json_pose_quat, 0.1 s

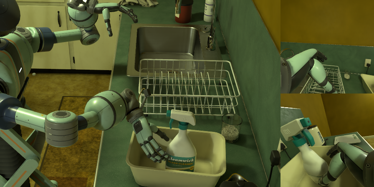R 674 -257 119, 75 -5 -66, -8 -100 -1, 78, tips 15 0 125, 21 94 126, 4 93 126, -12 94 122. L 503 178 371, 54 -49 -68, -84 -38 -38, 96, tips 15 11 123, 21 -105 124, 4 -106 125, -13 -106 122. Camera 605 -1385 1097, -2 83 -56, 100 3 1
{"right": {"position": [0.674, -0.257, 0.119], "rotation": [0.013, 0.911, -0.037, 0.410], "gripper": 0.078, "thumb": [0.015, 0.000, 0.125], "index": [0.021, 0.094, 0.126], "middle": [0.004, 0.093, 0.126], "ring": [-0.012, 0.094, 0.122]}, "left": {"position": [0.503, 0.178, 0.371], "rotation": [0.039, 0.732, -0.553, 0.396], "gripper": 0.096, "thumb": [0.015, 0.011, 0.123], "index": [0.021, -0.105, 0.124], "middle": [0.004, -0.106, 0.125], "ring": [-0.013, -0.106, 0.122]}}

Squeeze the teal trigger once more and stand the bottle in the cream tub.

{"right": {"position": [0.651, -0.254, 0.154], "rotation": [0.005, 0.903, -0.017, 0.430], "gripper": 0.079, "middle": [0.004, 0.092, 0.126]}, "left": {"thumb": [0.015, 0.012, 0.124], "middle": [0.004, -0.107, 0.125], "ring": [-0.013, -0.105, 0.122]}}
